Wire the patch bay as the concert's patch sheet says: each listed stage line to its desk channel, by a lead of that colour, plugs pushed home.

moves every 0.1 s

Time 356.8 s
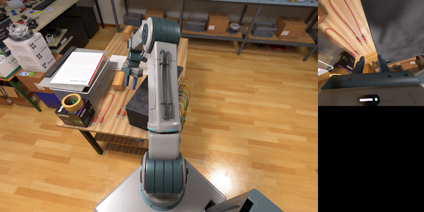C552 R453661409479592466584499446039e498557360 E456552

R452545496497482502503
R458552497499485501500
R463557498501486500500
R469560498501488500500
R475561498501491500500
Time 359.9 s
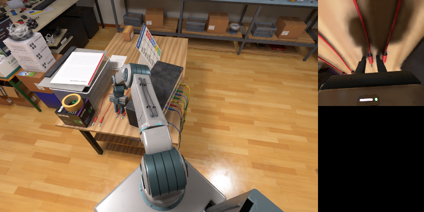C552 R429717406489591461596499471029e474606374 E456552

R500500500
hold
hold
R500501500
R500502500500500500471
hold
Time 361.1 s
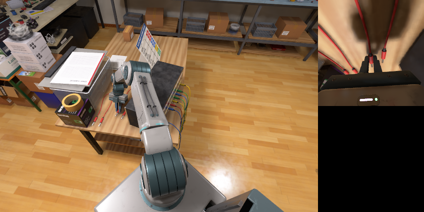C552 R429712406489591461596500471012e475603374 E456552

R501455499
R500450500
R500449500
R500448499
R500449499
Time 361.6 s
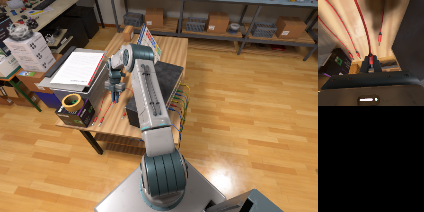C552 R429685406489592461596500471012e478583370 E456552

R500449499
R500449500
R500449500
R501453499500500500500
R500471499
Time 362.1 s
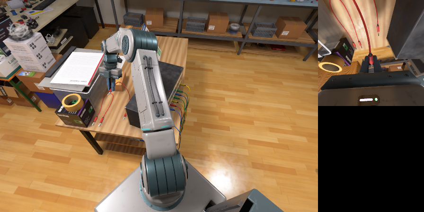C552 R430660406488592462596500471012e481568364 E456552

hold
R499500500
hold
hold
hold
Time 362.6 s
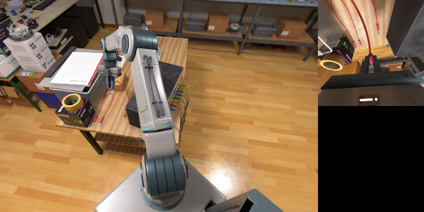C552 R429659406488591461596500471012e481566364 E456552

hold
hold
hold
R500497501500502500500
R500492501500504500500
R500484501500508500500
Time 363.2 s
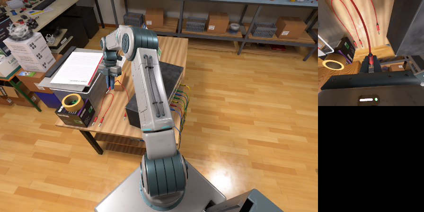C552 R429657406487591461595500469012e482565363 E456552

R499478501500511500500
R499473502500514500500
R499469503500516500500
R499466503500517501500
R499464502500518501500
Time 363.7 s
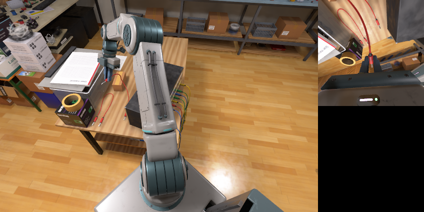C552 R429641407477591467582500443012e485556358 E456552

R498459503499521500500
R498453504499524500500
R499445506500528500500
R500439506500531500500
R499436506500533500500
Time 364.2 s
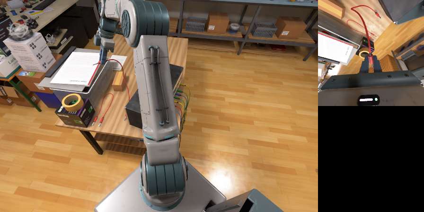C552 R428613410464591482544500410012e488542346 E456552

R498436506500533500500
R499436506500533500500
R500436505500533500500
R502436503500533500500
R504436501500533500500
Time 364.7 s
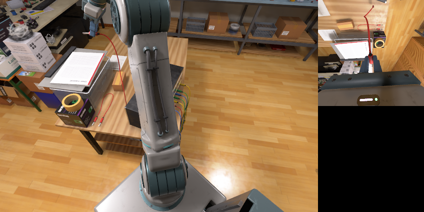C552 R428583413460592504491500400012e488531330 E456552

R508438496499532500500
R512442493499530500500
R514448492500527500500
R514454494500525500500
R510460497500522500500
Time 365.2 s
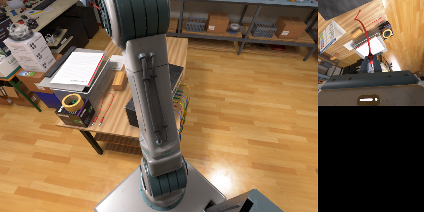C552 R434551410468592524438500421012e487525319 E456552

R507465498500519500500
R507469495500517500500
R509471491499515500500
R512475489500513500500
R513481490500510500500
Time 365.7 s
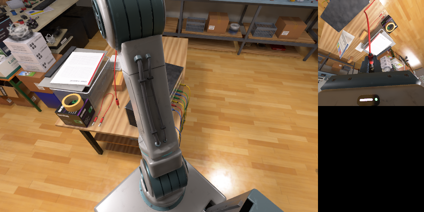C552 R438537407476592532420500440012e485525317 E456552

R512487492500507500500
R508492495500504500500
R504497498
hold
R500500500
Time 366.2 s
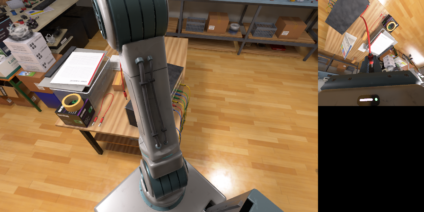C552 R442533404478592533416500446012e486523315 E456552

hold
hold
hold
hold
hold
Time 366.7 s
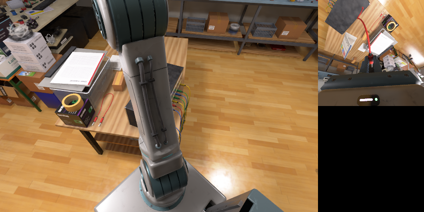C552 R442533404478592533416500446012e486524315 E456552

R502498499500501500500
R506496497500503500500
R514494496500504500500
R521493498499505500500
R528495502499504500500
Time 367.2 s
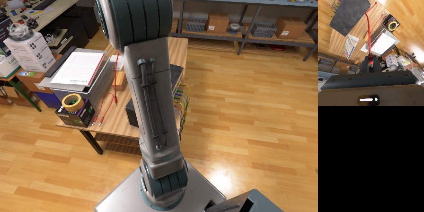C552 R448531403480592534413499451012e487523313 E456552

R533498505500503499500
R537498504500502499500
R539497500500503500500
R544496498500505500500
R551493496500506499500
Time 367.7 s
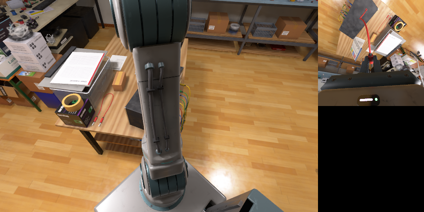C552 R470529404483592536410500457012e493521309 E456552

R559493496500505499500
R565495498500505500500
R569499499499504500500
R570502498499503500500
R569507496500502499500
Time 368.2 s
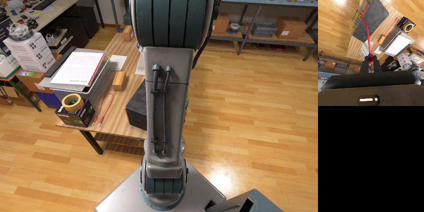C552 R505528402485592536407499463012e501520306 E456552

R567513494
R561520495500499499500
R555527498500498500500
R547532500500497500500
R541535499500496499500
